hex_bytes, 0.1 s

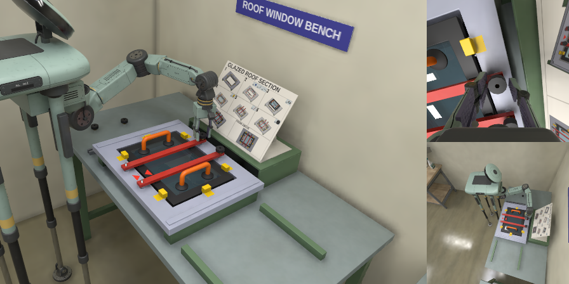R 23 818 1357, 0 100 0, 92 0 39, 43. Base. Camera 953, 5 53 85, 100 -8 0

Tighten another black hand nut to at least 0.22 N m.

8008008007FE7FFA0BC53800800800
